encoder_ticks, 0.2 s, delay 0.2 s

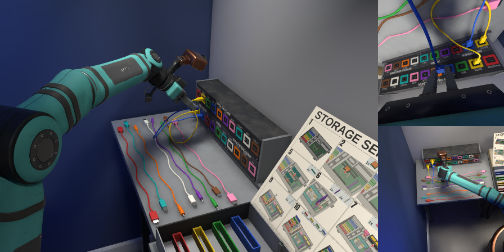R joints 1 15 83 -43 61 71, 899 -142 158, 38 -60 -71, 84 54 -1, 19. Camera -97 -401 641, 85 23 -48, 27 -96 2
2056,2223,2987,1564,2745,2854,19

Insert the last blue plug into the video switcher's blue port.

2078,2250,2973,1581,2687,2800,0
